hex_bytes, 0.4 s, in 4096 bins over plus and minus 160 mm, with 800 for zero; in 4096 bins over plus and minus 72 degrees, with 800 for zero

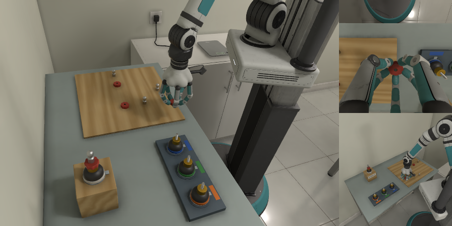R 66 560 748, 0 100 0, -55 0 -83, 29, tips 0 -22 146, 22 -8 146, 14 18 146, -14 19 146, -21 -7 146. Base. Camera 668, 5 64 77, 100 -8 0

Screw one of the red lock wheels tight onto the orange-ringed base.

B5FB3879A800800800E7C800800800800800800800800800800800800800800800800800800
